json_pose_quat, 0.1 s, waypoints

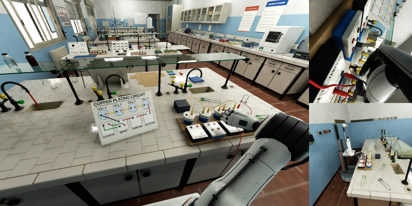R 553 -510 1022, 88 -31 -36, 35 94 3, 3, tips 24 49 154, 25 85 157, 9 62 105, -14 57 94, -30 56 85. Base. Camera 27 138 1599, 80 -15 -58, -18 -98 0
{"arm": {"position": [0.553, -0.510, 1.022], "rotation": [0.559, 0.154, 0.810, -0.085], "gripper": 0.003, "thumb": [0.024, 0.049, 0.154], "index": [0.025, 0.085, 0.157], "middle": [0.009, 0.062, 0.105], "ring": [-0.014, 0.057, 0.094], "little": [-0.030, 0.056, 0.085]}, "base": [0.000, 0.000, 0.000]}

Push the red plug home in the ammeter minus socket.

{"arm": {"position": [0.553, -0.510, 1.021], "rotation": [0.562, 0.156, 0.808, -0.084], "thumb": [0.024, 0.049, 0.155], "middle": [0.009, 0.062, 0.106], "ring": [-0.014, 0.057, 0.093], "little": [-0.030, 0.056, 0.084]}, "base": [0.000, 0.001, 0.000]}
